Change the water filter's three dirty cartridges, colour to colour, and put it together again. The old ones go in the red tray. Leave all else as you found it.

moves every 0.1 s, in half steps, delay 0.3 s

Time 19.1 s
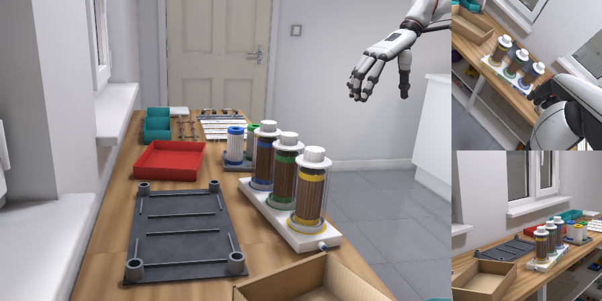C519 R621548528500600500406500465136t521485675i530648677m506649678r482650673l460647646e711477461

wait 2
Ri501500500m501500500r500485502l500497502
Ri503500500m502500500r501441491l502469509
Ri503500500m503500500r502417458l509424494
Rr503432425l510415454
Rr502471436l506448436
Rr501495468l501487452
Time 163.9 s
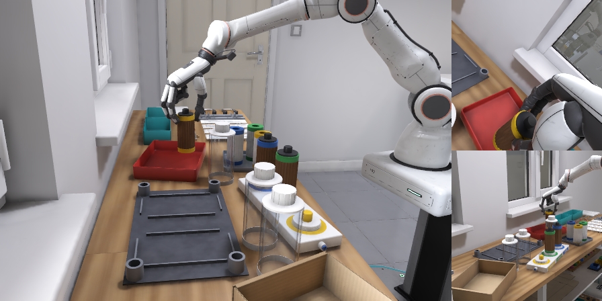C519 R470578549500600500407500463048t521531676i534601678m509600678r486560579l469560572e594486533

R504510500
hold
hold
R502502498t502523495i498488497m500489496
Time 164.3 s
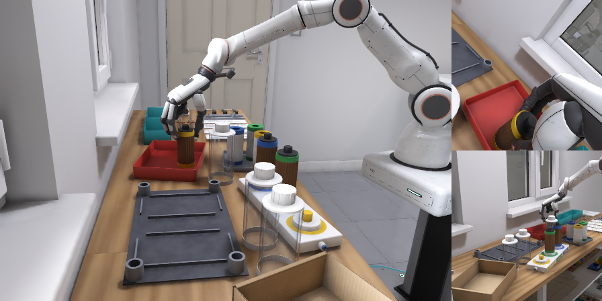C519 R470589549499600500407499463048t521531676i534600678m509600678r486560579l469560572e591489534

R502498500500500500500t500508499i499496499m500496499
Rt500499500i500501500m500501500
Rt500499500i500502500
Rt500499500i500502500m500502500
R502494498t500499500i500502500m500502500
R502480498t500496500i500505500m500506500r500499502l500499502
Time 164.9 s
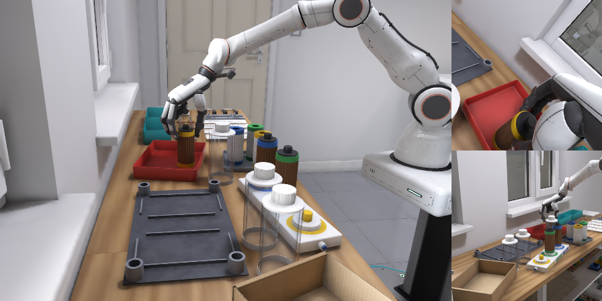C519 R470589550499600500407499463051t521529677i534601678m509601678r486560579l469560572e591489534

R502464498m500505500r501496504
R502454500m500503500r500498508l501497507
R502460500500500498500t500501500l502496506
R500474500i499500500r500500504l501498507
Rr500500503l501499505
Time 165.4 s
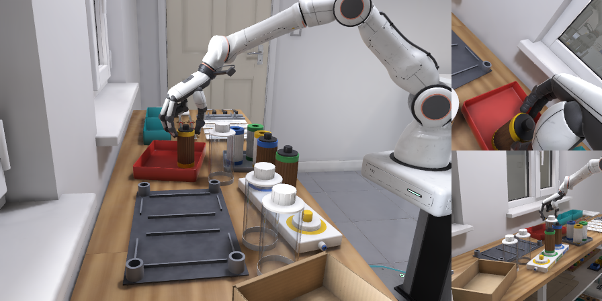C519 R470585549499600500407499464060t521525677i534607678m509607678r486558582l468559574e592488533

Rr500500503l500501504
Rr500500503l500500503
Rr500500503
Rr500500503
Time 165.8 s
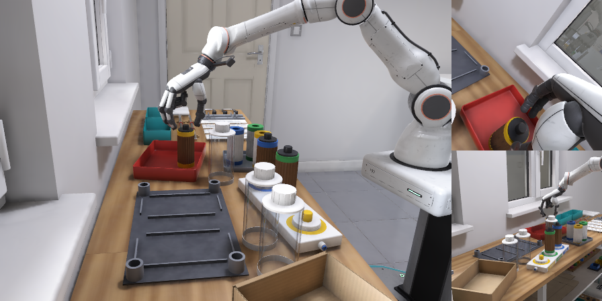C519 R470580549500600500407500464060t521526677i534607678m509607678r486557589l470555582e593487533

R504496498l501500500
hold
hold
hold
R504498500t500503500i500497500m500497500
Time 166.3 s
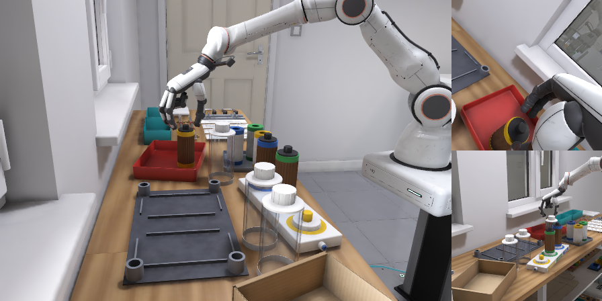C519 R470580549500600500407500464060t521526677i533607678m509607678r486557594l470555585e593487533

R504500500t500505500i500495500m500495500
Ri500495500m500495500
Rt500504500i500495500m500495500
R504498500t500504500i500495500m500495500
Rt500504500i500495500m500495500
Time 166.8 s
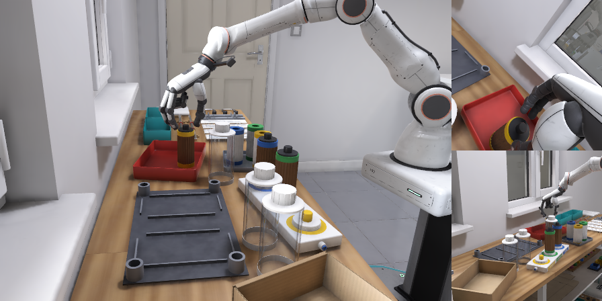C519 R470580549500600500407500463055t521528677i533605678m509605678r486557594l470555585e593487533

Rt500504500i500495500m500495500
Rt500504500i500495500m500495500
Rt500504500i500495500m500495500
Rt500504500i500495500m500495500
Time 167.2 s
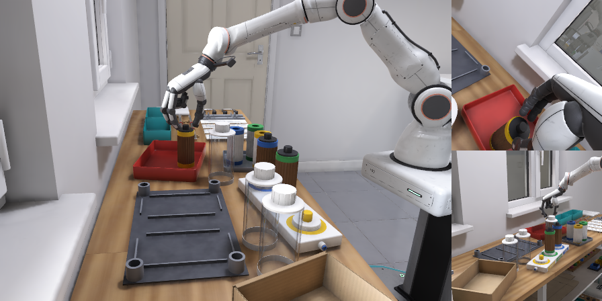C519 R470580549500600500407500464042t521534677i533597678m509597678r486557594l470555585e593487533

R502500500t500504500i500495500m500495500
Rt500505500i500495500m500495500
R502502500t500505500i500495500m500495500
Rt500505500i500495500m500495500
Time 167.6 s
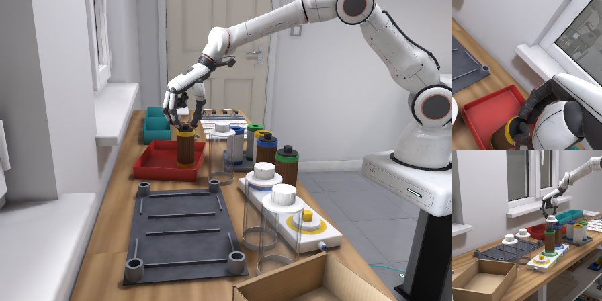C519 R470580549500600500407500463031t522539677i533591678m509591678r486557594l470555585e593487533

R502500498t500505500i500495500m500495500
Rt500505500i500494500m500495500
Rt499500500i500494500m500495500
R504502500t500503499i500499499m500499499
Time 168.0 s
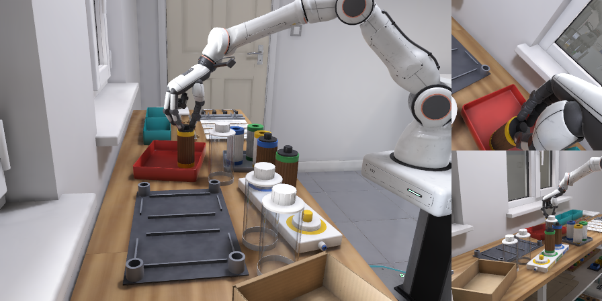C519 R470580550500600500407500464019t522544677i533585678m509584678r486557594l470555585e593487533

R504502500t501510497i499497498m500497498r500500498l500500498
Rt501512497r500500496l500500497
Rt501511497i499495498m500495498r500500496l501500496
Rt501511497i499494498r500500496l501501497
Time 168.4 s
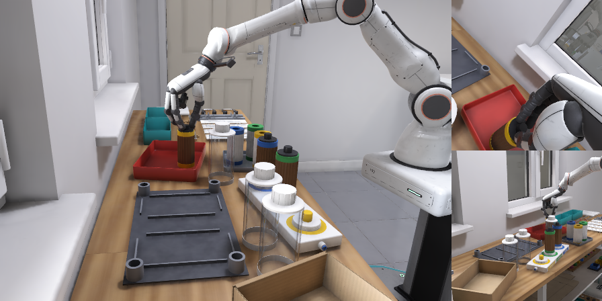C519 R470580549500600500407500464015t521545677i534581678m509581678r486557594l470555585e593487533

Rt501512497i499493498m500494497r500501497l500501497
R504498500t501513497r500501497l500501497
hold
R502496500t501515496i498492498m499493497r499501497l500501498
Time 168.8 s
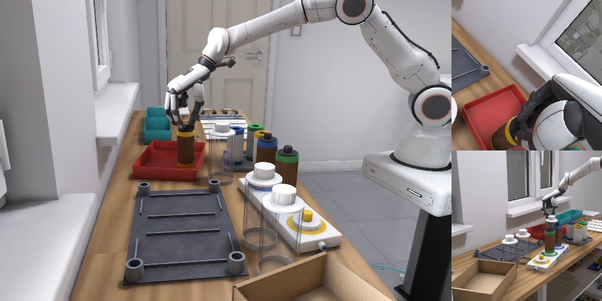C519 R470580549500600500407500464013t522547676i534582678m509582678r486557589l470556580e593487533

R502494498
Rt501516495i498491497m499492497l500501498
R504492500t502517495r500501498
R502490500t502518494i498490496m500491496
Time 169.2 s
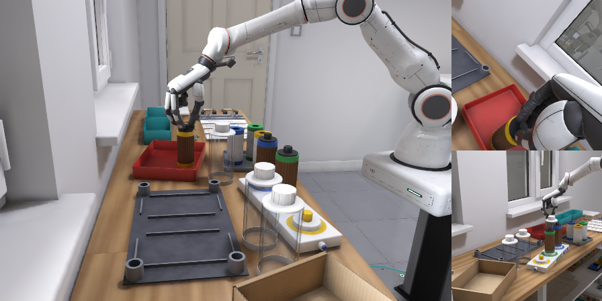C519 R470580550500600500407500464013t521548677i534581678m509581678r486558585l469557577e593487533

R502490500t502519494r500501498l501500499
R502492498t502520493l501500499
R502492500t502521493i498489496m499490495r500501498
R502492500t502522493l500501499
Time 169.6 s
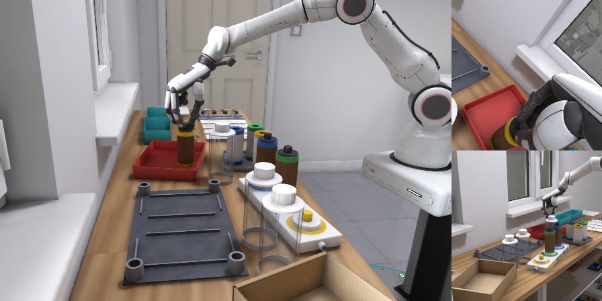C519 R470579549500600500407500464012t521548677i533581678m509581678r486559583l469558576e593487533

R502492500t503523493i498488496m499489495l500501499
Rt503524492r500501498l500501499
R502494498
R502492498
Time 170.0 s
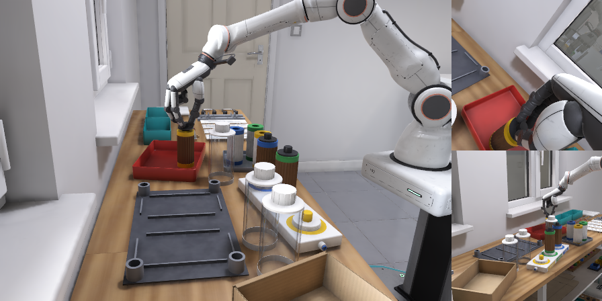C519 R470578549500600500407500463012t521548676i534581678m509581678r486560582l469559574e593486533

R502490500
R504492500
hold
hold
